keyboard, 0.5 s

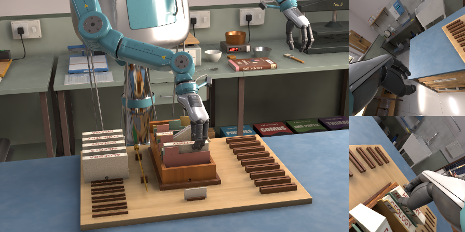R 47 566 1269, -8 100 0, 33 2 -94, 13, tips 19 32 125, 19 61 126, 4 59 124. L 423 409 1728, 0 100 0, -63 0 78, 29, tips 15 -25 124, 21 -69 125, 4 -69 125. Base. Camera 690, -1 36 93, 100 3 0

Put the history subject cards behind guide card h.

R> a1 f4 l1 x13 thumb -2 -8 6 index 0 5 4 middle -1 2 1
